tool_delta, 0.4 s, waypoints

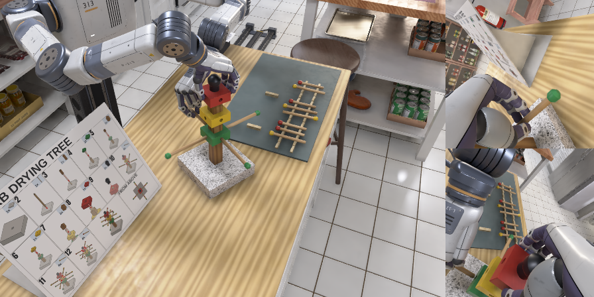R -21 594 807, 1 100 0, 79 -1 61, 53, tips 16 14 124, 21 83 125, 4 80 125, -12 80 121, -28 77 109. L -79 727 887, 19 95 -25, 79 0 61, 3, tips 15 -38 124, 24 -56 125, 7 -57 125, -10 -43 56, -22 -41 51. Base. Camera 882, 0 70 71, 100 -1 0

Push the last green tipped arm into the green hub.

R499500508501501500486t501534491i500480497m500489498r501495500l500500500 L489500504500500500497t503476490i497514494m498512494r500500500l501501501 B500500500
